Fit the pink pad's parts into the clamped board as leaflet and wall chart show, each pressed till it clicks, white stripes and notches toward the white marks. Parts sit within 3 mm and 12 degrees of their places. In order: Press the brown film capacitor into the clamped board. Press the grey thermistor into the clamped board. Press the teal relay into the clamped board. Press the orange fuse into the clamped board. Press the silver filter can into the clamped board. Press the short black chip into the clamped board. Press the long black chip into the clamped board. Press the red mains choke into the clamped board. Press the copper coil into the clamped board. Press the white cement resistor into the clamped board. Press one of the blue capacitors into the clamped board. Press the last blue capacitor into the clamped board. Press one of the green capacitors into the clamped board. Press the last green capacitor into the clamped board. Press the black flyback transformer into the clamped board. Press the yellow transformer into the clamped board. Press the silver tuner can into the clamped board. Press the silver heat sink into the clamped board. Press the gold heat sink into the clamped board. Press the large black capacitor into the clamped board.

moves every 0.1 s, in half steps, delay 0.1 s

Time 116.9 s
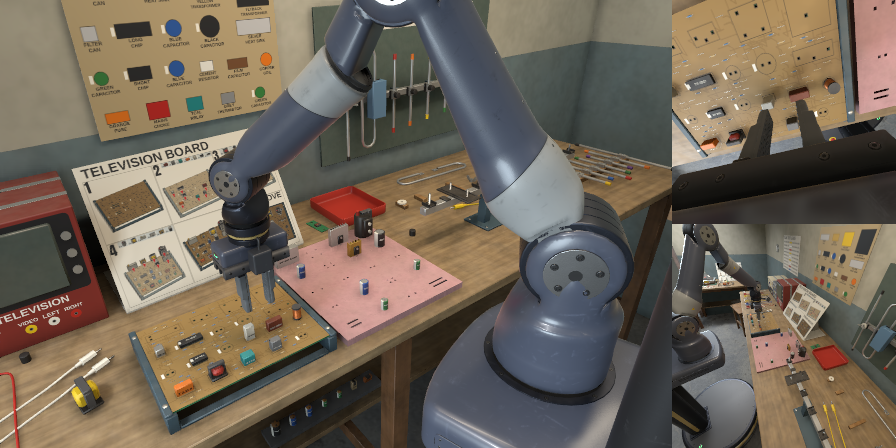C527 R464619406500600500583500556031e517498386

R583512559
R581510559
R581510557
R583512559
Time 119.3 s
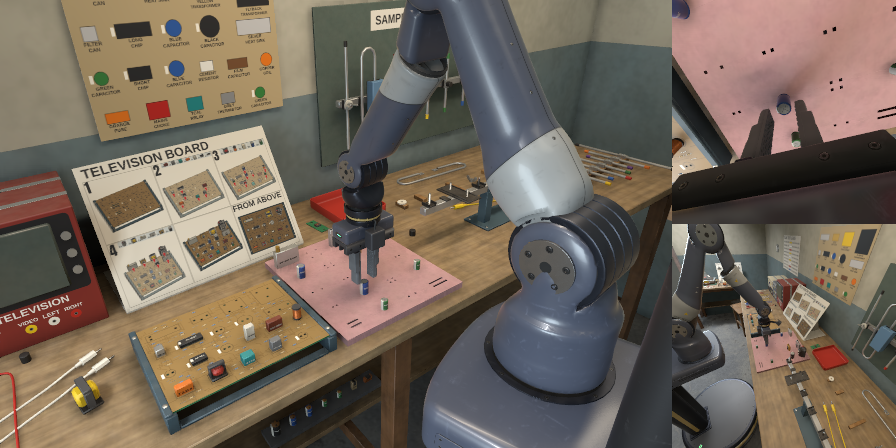C527 R505632437500600500583500556028e530500407

R502524500500500502500
R502516498
R502510500
hold
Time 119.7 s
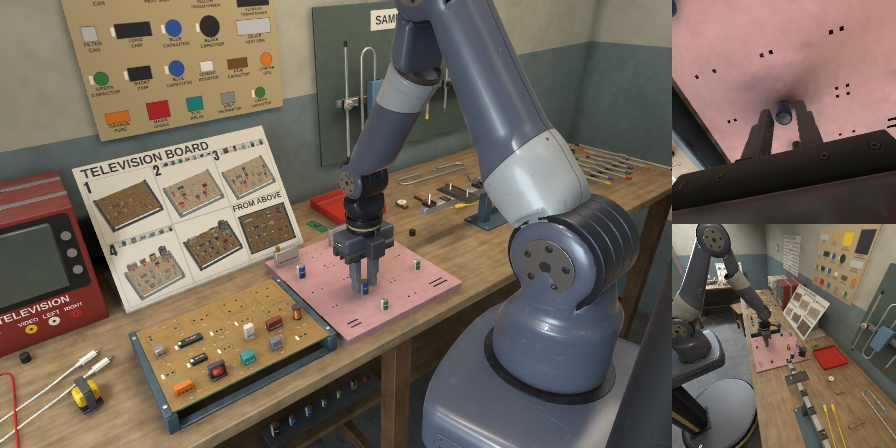C527 R505637437500600500583501556028e528502410

R500500500
R500498500500500500472
hold
hold
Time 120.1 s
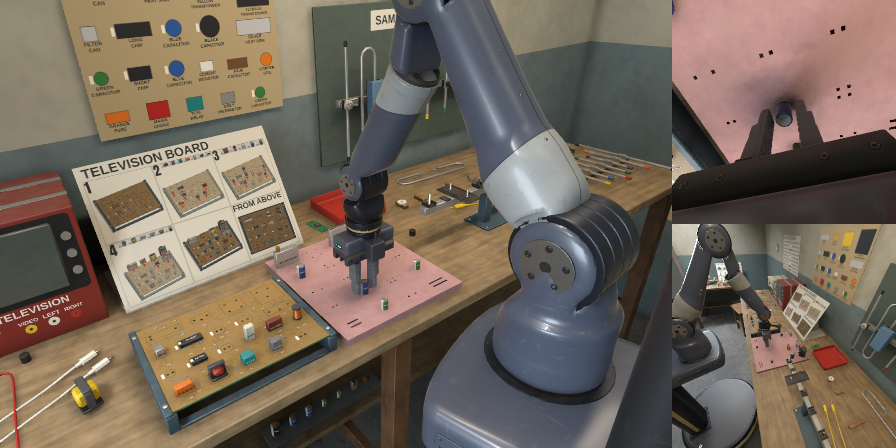C527 R505637437500600500583501556022e528502410

hold
hold
hold
R502476500
R499452496
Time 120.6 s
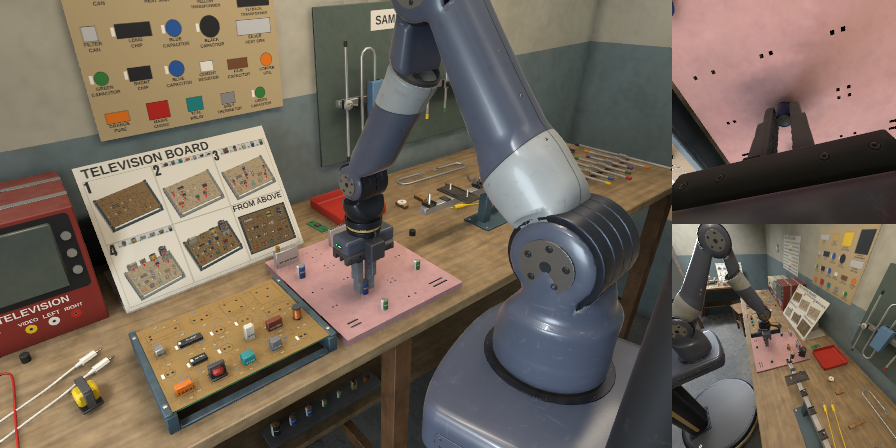C527 R505637437500600499583500556016e529501409

R485436487
R466432475
R444450460
R426472447
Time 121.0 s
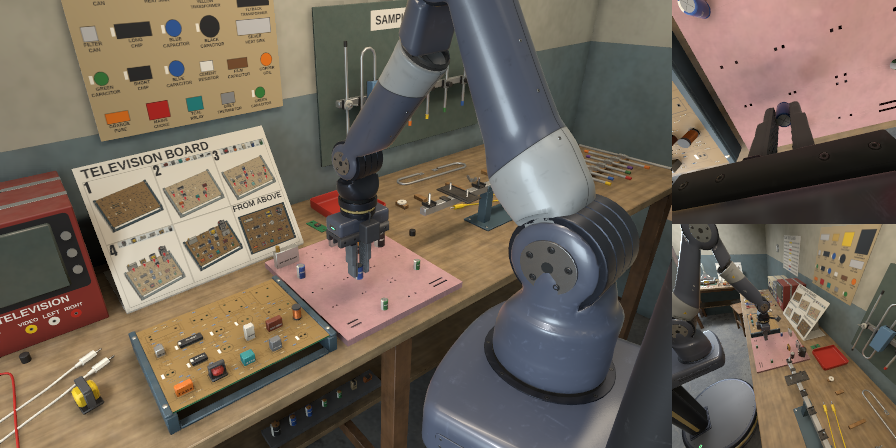C527 R500623433500600500583500556016e532495398

R419486443
R417492441
R416494439
R416494439
